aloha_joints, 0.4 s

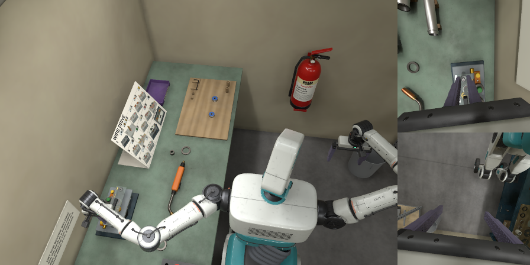R joints -16 128 24 112 -55 81 -148, 381 -337 218, 0 0 -100, 0 100 0, 128. L joints 83 140 -79 73 93 -98 -62, -67 737 143, 0 0 -100, -7 100 0, 18. Torso joints 304. Base. Camera -490 108 1600, 55 16 -82, 18 -98 -7
[1.456, 2.435, -1.371, 1.275, 1.620, -1.712, -1.078, 0.14, -0.274, 2.225, 0.425, 1.950, -0.956, 1.417, -2.579, 1.00, 0.304, 0.000, 0.000, 0.000]

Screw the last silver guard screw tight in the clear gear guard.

[1.440, 2.430, -1.377, 1.264, 1.635, -1.707, -0.176, 0.14, -0.274, 2.225, 0.425, 1.950, -0.956, 1.416, -2.579, 1.00, 0.304, 0.000, 0.000, 0.000]
